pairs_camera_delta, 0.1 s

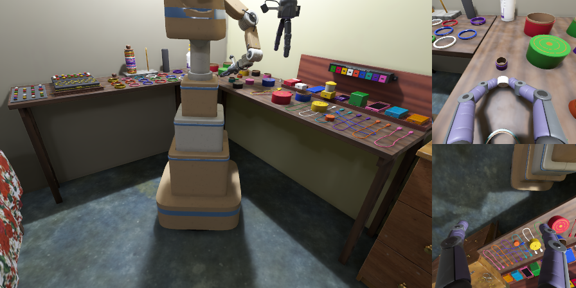R 226 -328 819, -3 87 49, 0 -49 87, 126, tips 0 -74 146, 0 74 147. L 51 -476 1635, -61 16 78, 71 -34 62, 16, tips 0 15 146, 0 -18 147. Base. Camera 1142, 3 -87 -49

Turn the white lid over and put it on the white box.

R: position x=+0 y=+0 z=+0 rotation rx=-0.1 ry=+0.0 rz=+0.0 index index_x=+0 index_y=+0 index_z=+0 | L: position x=+10 y=-25 z=-14 rotation rx=-1.9 ry=+0.3 rz=-5.8 grip=-15 thumb thumb_x=+0 thumb_y=-3 thumb_z=-1 index index_x=+0 index_y=+4 index_z=-1 | base forward=+0 left=+0 turn_left=+0.0
